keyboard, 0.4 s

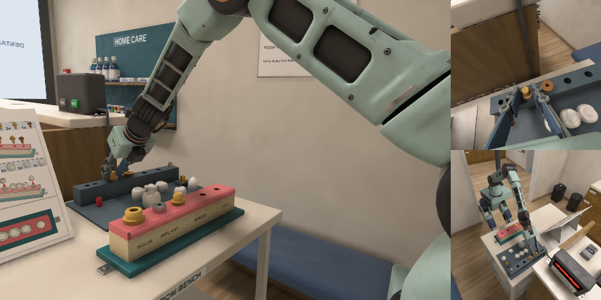R -311 231 775, -53 69 50, 69 0 73, 29. Camera 315, 1 20 98, 100 -4 0

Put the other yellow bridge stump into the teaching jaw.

> r6 x28
